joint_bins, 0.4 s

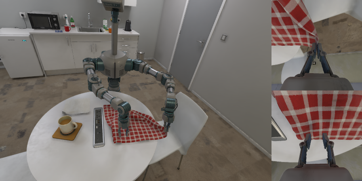R joints 101 -7 -94 35 -92 81 -139, 692 34 793, 15 1 -99, -3 100 1, 37. L joints 99 42 -87 66 82 -78 23, 695 349 803, 24 1 -97, 1 100 1, 3. Torso joints 202. Base. Camera 1241 -57 1562, -79 20 -57, 18 98 10

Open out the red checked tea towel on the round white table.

123 111 120 116 113 102 131 98 130 125 122 131 130 131 135 14 129 128 128 128
